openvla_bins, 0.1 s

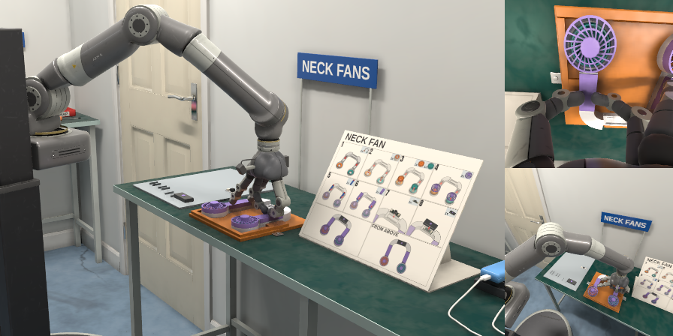R 42 123 1755, 0 97 24, -58 -20 79, 10, tips 0 -19 159, 30 124 157, 0 14 160, -30 122 160. Camera 1378, 1 -97 -24

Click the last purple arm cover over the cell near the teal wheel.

128 131 129 128 128 128 2 128 129 128 128 128 128 128 127 128 128 128 128
